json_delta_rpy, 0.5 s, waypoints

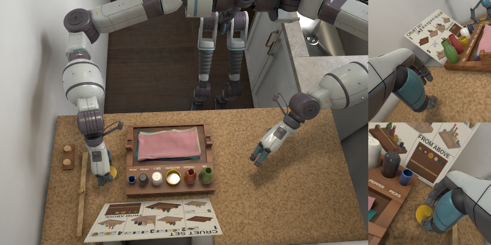R 744 -559 47, 1 2 -100, 100 1 1, 38, tips 22 28 153, 30 86 155, 6 86 154. L 710 40 132, 23 -19 -95, -72 62 -30, 40, tips 21 -28 153, 30 -88 155, 6 -88 154. Base. Camera 1051 -296 1214, -41 4 -91, 2 100 3

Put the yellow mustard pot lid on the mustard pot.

{"right": {"position": {"x": 0.2, "y": 1.0, "z": -12.9}, "grip": 0.23, "thumb": {"thumb_x": 0.1, "thumb_y": 6.3, "thumb_z": -0.8}, "index": {"index_x": 0.0, "index_y": -3.5, "index_z": -0.4}, "middle": {"middle_x": 0.0, "middle_y": -2.3, "middle_z": 0.0}}, "left": {"position": {"x": 0.0, "y": 0.0, "z": 0.1}, "thumb": {"thumb_x": 0.2, "thumb_y": -0.3, "thumb_z": 0.0}, "index": {"index_x": 0.0, "index_y": 0.8, "index_z": 0.0}, "middle": {"middle_x": 0.0, "middle_y": 0.4, "middle_z": 0.0}}, "base": {"forward": -0.2, "left": 0.0, "turn_left": 0.0}}
